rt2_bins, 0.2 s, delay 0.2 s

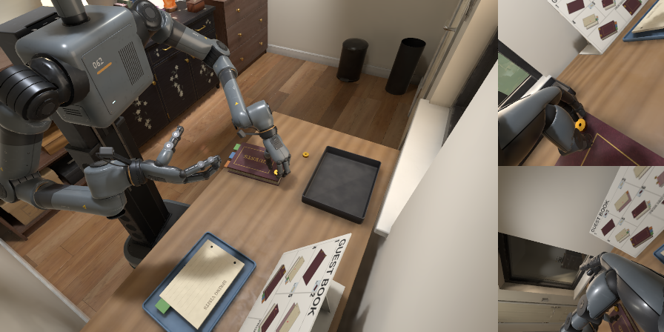R 429 -170 364, 41 89 21, 87 -31 -38, 96, tips 17 -13 122, 29 106 123, 6 107 125, -18 107 121. L 568 73 50, -2 1 -100, -82 57 2, 33, tips 17 -22 123, 26 -72 125, 6 -72 124, -13 -40 66. Camera 712 -590 812, -23 64 -73, 95 29 -5

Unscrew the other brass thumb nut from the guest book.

0 128 128 128 128 128 128 0 128 128 128 128 128 128 128 128 128 128 128 128 129 129 128 130 127 67 167 128 128 128 128 128 128 128 128 128 128 128 128
